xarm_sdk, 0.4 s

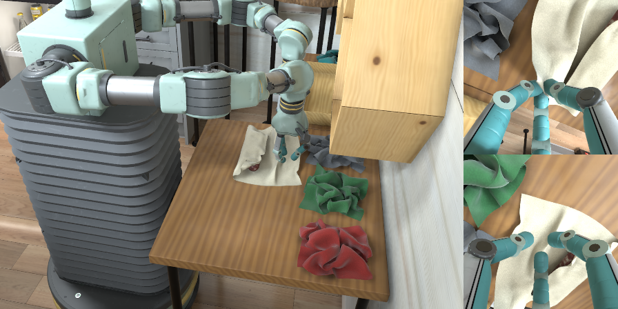R 567 -11 79, 0 0 -100, -100 0 0, 20, tips 0 -18 146, 15 9 147, -15 9 147. L 550 152 95, 0 -13 -99, -50 -86 11, 0, tips 0 12 148, 5 -2 148, -5 -2 149. Base. Camera 618 -999 846, -16 77 -62, 98 20 0
right.set_servo_cartesian([567.0, -10.5, 79.4, -179.7, 0.0, -90.0])
right.set_gripper_position(117)
right.move_thumb(0.0, -18.0, 146.5)
right.move_index(15.1, 9.1, 146.5)
right.move_middle(-15.1, 9.3, 146.8)
left.set_servo_cartesian([549.9, 152.0, 94.6, 173.8, -3.8, -29.7])
left.set_gripper_position(0)
left.move_thumb(0.0, 11.6, 147.6)
left.move_index(5.2, -1.7, 148.5)
left.move_middle(-4.9, -2.2, 148.7)
base.move(0.0, 0.0, 0.0)

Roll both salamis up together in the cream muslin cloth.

right.set_servo_cartesian([569.5, -14.9, 84.9, -179.8, 0.0, -90.0])
right.set_gripper_position(190)
right.move_thumb(0.0, -24.3, 146.4)
right.move_index(21.3, 12.5, 146.4)
right.move_middle(-21.2, 12.2, 146.7)
left.set_servo_cartesian([540.1, 152.4, 106.8, 173.2, -4.3, -29.7])
left.set_gripper_position(196)
left.move_thumb(0.0, -12.1, 133.2)
left.move_index(-26.5, 14.8, 122.8)
left.move_middle(26.8, 15.2, 122.3)
